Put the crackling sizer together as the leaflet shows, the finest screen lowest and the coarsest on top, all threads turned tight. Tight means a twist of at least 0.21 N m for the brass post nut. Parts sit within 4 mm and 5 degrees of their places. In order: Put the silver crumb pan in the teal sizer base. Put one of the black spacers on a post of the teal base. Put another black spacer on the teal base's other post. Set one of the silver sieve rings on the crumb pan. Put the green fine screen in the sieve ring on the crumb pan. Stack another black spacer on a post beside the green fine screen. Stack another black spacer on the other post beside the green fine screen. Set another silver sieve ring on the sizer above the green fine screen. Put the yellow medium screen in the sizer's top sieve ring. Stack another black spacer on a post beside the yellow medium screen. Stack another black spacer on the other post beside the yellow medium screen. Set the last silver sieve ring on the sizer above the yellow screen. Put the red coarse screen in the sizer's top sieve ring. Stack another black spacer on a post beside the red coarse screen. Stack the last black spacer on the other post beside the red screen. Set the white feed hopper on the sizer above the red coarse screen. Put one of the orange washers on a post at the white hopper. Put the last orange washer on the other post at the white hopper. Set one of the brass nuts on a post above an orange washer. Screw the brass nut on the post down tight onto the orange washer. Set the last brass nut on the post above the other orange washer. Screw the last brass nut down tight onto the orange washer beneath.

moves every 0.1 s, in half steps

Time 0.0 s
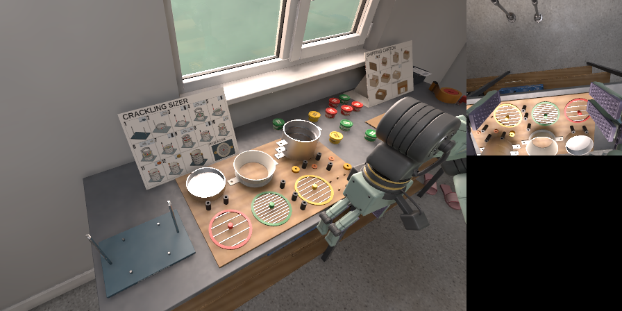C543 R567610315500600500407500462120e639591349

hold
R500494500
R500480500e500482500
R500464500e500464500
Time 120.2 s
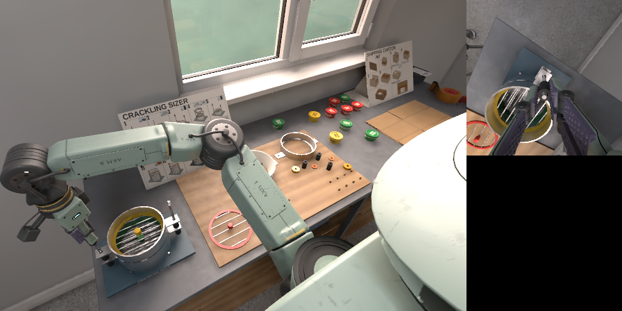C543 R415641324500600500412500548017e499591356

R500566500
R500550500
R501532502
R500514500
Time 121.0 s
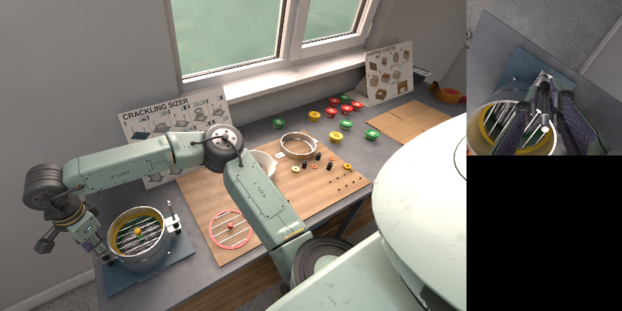C543 R415652324499600500412499548017e499596358

R500502500499500498508
hold
hold
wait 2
R500496500
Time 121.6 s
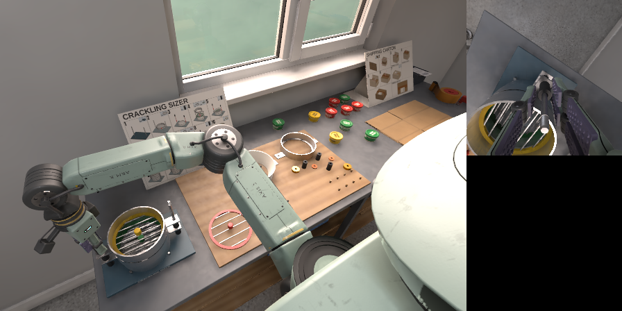C543 R415652324500600500412500548025e499596358

R500478500
R500456500
R502428503500504500500
R506408508500506500500
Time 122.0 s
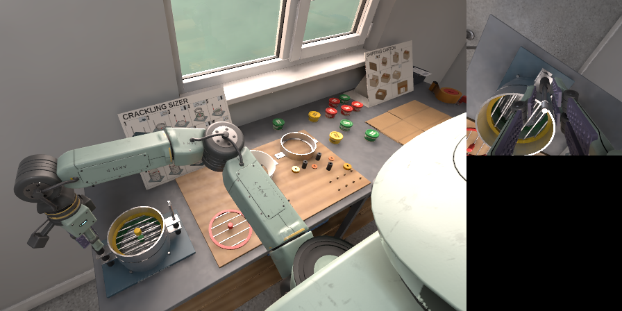C543 R415644325500600500413500548025e499593357

R516408521500506500500
R529424536502506499500
R550456557502508499500
R568476571500508500500
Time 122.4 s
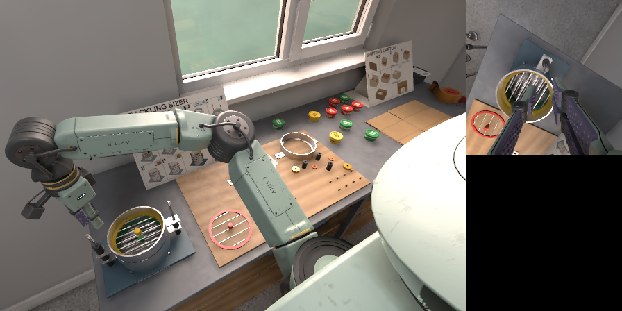C543 R421628332500600500415500553025e506585357

R585490577500508500500
R592496573500508500500
R595500567499506498500
R596502565499506498500
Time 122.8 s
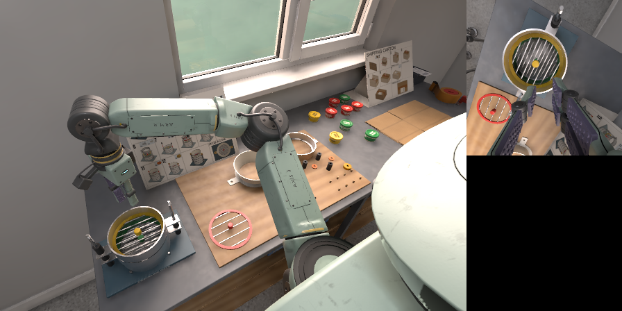C543 R440626347499600500418499557025e527585365

R601502565500508497500
R604506562500508497500
R602510556499506498500
R605514557499506498500
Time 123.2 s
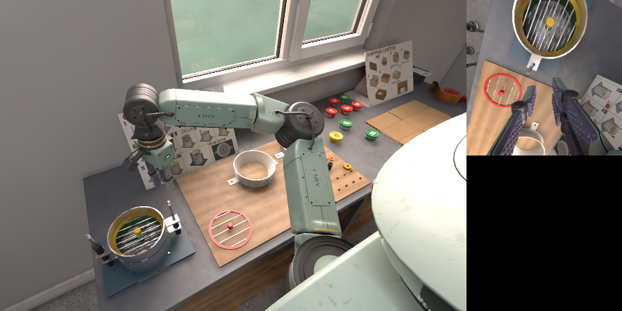C543 R461627360499600500421499562025e549588369

R605520557499508498500
R602522553499508498500
R603526551500508497500
R603524548502506499500
